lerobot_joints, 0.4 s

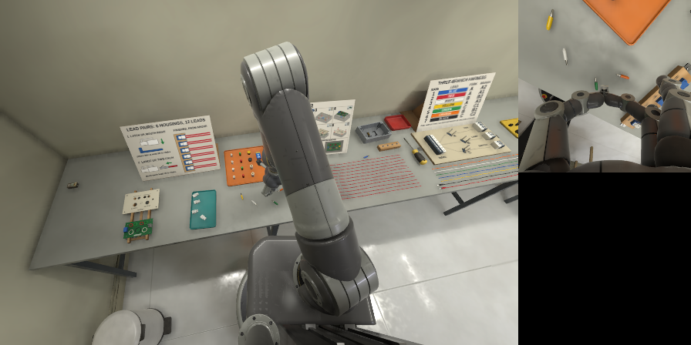R joints -28 46 -15 126 41 11 16, 465 85 109, 5 -5 -100, 71 -70 7, 0, tips 0 -13 158, 30 96 176, 0 10 160, -30 95 176. Torso joints 913. Base. Camera 9 158 987, 53 0 -85, 1 -100 0
{"j1.pos": -27.9, "j2.pos": 45.8, "j3.pos": -14.6, "j4.pos": 126.0, "j5.pos": 40.8, "j6.pos": 11.5, "j7.pos": 16.4, "grip.pos": 0, "thumb_x.pos": 0.0, "thumb_y.pos": -12.9, "thumb_z.pos": 158.3, "index_x.pos": 30.3, "index_y.pos": 95.9, "index_z.pos": 176.1, "middle_x.pos": 0.0, "middle_y.pos": 9.6, "middle_z.pos": 160.2, "ring_x.pos": -30.3, "ring_y.pos": 95.0, "ring_z.pos": 176.4, "t1.pos": 912.8, "forward.pos": 0.0, "left.pos": 0.0, "turn_left.pos": 0.0}

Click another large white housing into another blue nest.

{"j1.pos": -6.0, "j2.pos": 44.9, "j3.pos": -5.3, "j4.pos": 127.8, "j5.pos": 27.7, "j6.pos": 5.0, "j7.pos": -6.2, "grip.pos": 0, "thumb_x.pos": 0.0, "thumb_y.pos": -5.9, "thumb_z.pos": 154.0, "index_x.pos": 30.3, "index_y.pos": 95.6, "index_z.pos": 176.2, "middle_x.pos": 0.0, "middle_y.pos": -1.6, "middle_z.pos": 153.4, "ring_x.pos": -30.3, "ring_y.pos": 95.5, "ring_z.pos": 176.4, "t1.pos": 913.1, "forward.pos": 0.3, "left.pos": 0.0, "turn_left.pos": 0.0}
